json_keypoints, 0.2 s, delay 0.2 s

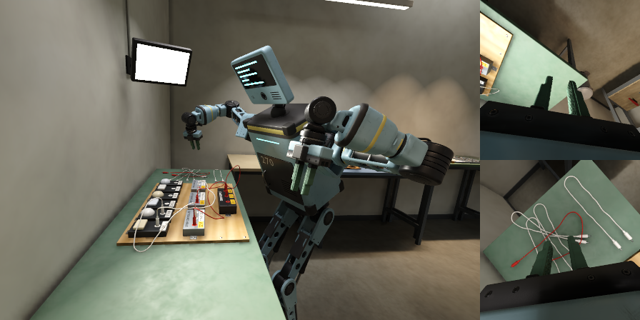R 273 -606 184, -33 -27 -91, -62 78 0, 27. L 367 418 244, 20 1 -98, -3 100 0, 27. Base. Camera 826 845 443, -51 -83 -21, -86 52 5
{"right": {"points": [312.5, -574.2, 292.4, 287.5, -624.6, 183.8, 258.1, -587.6, 183.7]}, "left": {"points": [342.9, 417.7, 361.1, 366.8, 441.8, 243.6, 368.1, 395.2, 243.6]}, "base": [0.0, 0.0, 0.000]}

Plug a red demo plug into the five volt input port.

{"right": {"points": [325.3, -554.7, 282.3, 320.3, -622.2, 180.4, 277.6, -601.9, 180.1]}, "left": {"points": [342.8, 417.7, 361.1, 366.7, 441.8, 243.6, 368.0, 395.2, 243.6]}, "base": [0.1, 0.2, 0.000]}
